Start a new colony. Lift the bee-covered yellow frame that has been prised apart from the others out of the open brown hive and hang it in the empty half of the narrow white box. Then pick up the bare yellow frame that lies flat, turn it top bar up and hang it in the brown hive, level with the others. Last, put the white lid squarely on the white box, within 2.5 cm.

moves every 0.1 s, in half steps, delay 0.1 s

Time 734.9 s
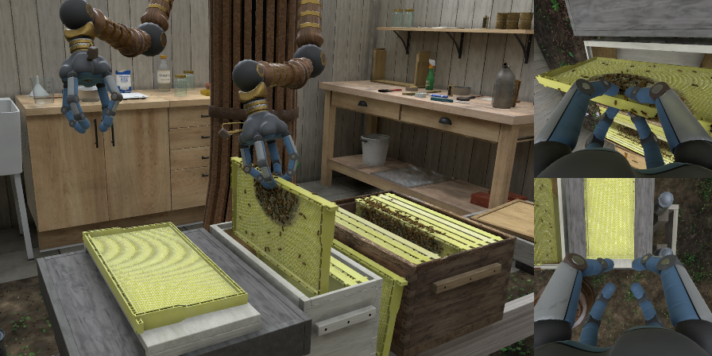C516 R394559567519592466406527521052t500464679i536500679m500536679r464500679e404511692 L507594565526591469408534520024t500519677i526502677m498475677r482499677e536525681

L500494502t498492496
Lt498492496
R500500502 L500498502t498492496
R500508502e496504491 L499504504t498492496e505504487
R499520504e495518493 L499516504t498492496e505518487
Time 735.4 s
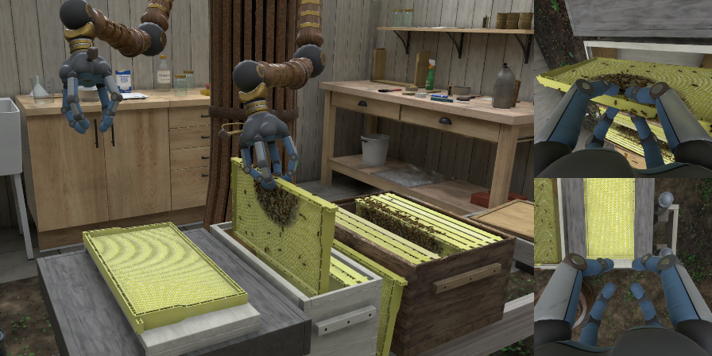C516 R394559567519592466406527521052t500464679i536500679m500536679r464500679e404511692 L507595565526591469408533520024t500519677i526502677m498475677r482499677e536525681

R499530504e497528493 L500528502t498492496e500530490
R500538502e500532492 L500536502t498492496r513510493e498534491
R500548502e499534494 L499544504t498492496e498536491
R501548504e497536495 L499542504t498492496e498536491
R501540504e497536493 L499536504t498492495e498536491
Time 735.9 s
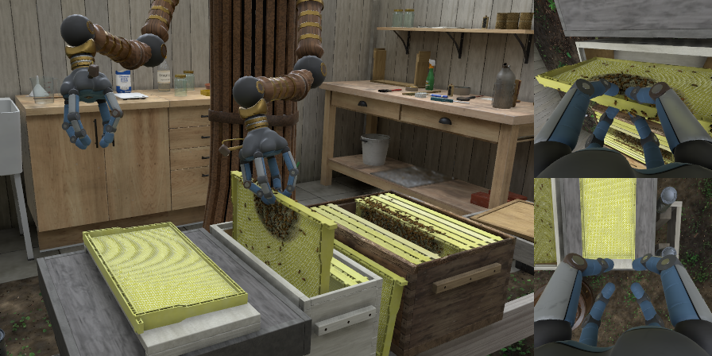C516 R393571567519592466406527521052t500464679i536500679m500536679r464500679e404520692 L507606565526591469408533520024t500519677i526502677m498475677r482499677e537534680

R499536504e500534492 L499532504t498492496r513510492e500536492
R499536504e500534492 L499534504t498492496e500536492
R499538504e497534493 L500536502t498492496e498536489
R500536502e498534491 L500534502t498492496e498536489
R500538502e498534491 L499532504t498492496e500536492
